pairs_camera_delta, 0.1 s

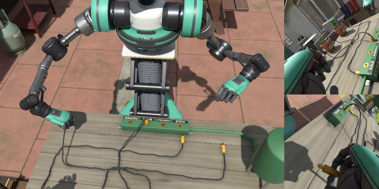R -355 150 1143, 5 67 74, 100 -2 -6, 2, tips 17 34 105, 19 57 107, 7 44 63, -10 42 57, -22 41 51. L 339 28 1041, -30 77 56, 76 -16 63, 18, tips 17 -24 106, 17 -70 108, 6 -43 74, -10 -40 66, -21 -39 60. Base. Camera 1035, -4 -63 -78

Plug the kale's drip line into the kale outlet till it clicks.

R: position x=+32 y=-26 z=-38 rotation rx=-5.5 ry=-1.8 rz=-3.9 grip=-2 thumb thumb_x=+2 thumb_y=+14 thumb_z=-7 index index_x=+3 index_y=-15 index_z=-9 middle middle_x=+0 middle_y=+0 middle_z=+0 ring ring_x=-1 ring_y=+0 ring_z=+0 little little_x=+0 little_y=+0 little_z=+0 | L: position x=+1 y=+1 z=+0 rotation rx=+0.0 ry=-0.1 rz=-0.1 grip=+1 thumb thumb_x=+0 thumb_y=+0 thumb_z=+0 index index_x=+0 index_y=+0 index_z=+0 middle middle_x=+0 middle_y=-1 middle_z=-1 ring ring_x=+0 ring_y=-1 ring_z=+0 little little_x=+0 little_y=+0 little_z=-1
